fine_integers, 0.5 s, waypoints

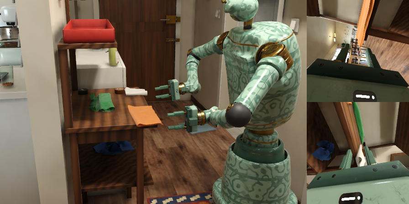R 499 -271 806, 99 1 -12, 12 -1 99, 37. L 519 115 788, 100 -1 -5, -5 0 -100, 51. Base. Camera 848 1419 1324, -18 -93 -31, -98 19 0
49884,-27066,80635,13015,13019,11689,3739,51862,11543,78809,-12466,12554,-11909,5057,0,0,0

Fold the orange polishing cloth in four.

49847,-29859,80315,12785,12878,11786,4039,52315,11533,77996,-12073,12146,-12187,5030,-2,-9,-5
